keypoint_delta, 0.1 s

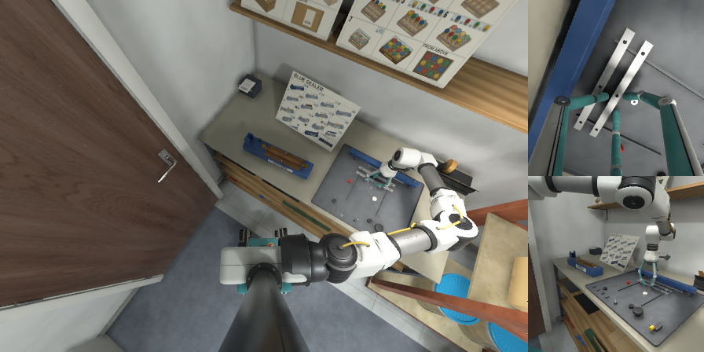R 612 1081 389, 0 100 -1, -54 -1 -84, 32, tips 0 -23 199, 19 11 199, -19 11 199. Base. Camera 1103, -1 93 36, 100 1 0

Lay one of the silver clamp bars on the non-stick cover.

R500500500498500497503501504t500502500i498499500m502499500 B500500500
